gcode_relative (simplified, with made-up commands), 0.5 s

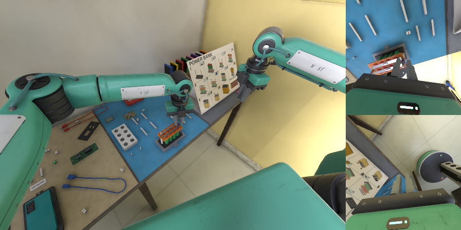R 438 -438 213, 0 0 -100, -99 14 0, 11. L 494 -186 90, -1 0 -100, -14 -99 0, 17. Base. Camera 130 -30 559, 65 -23 -73, -33 -94 0

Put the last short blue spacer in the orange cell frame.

T2 G91 G1 X0.3 Y1.0 Z40.2
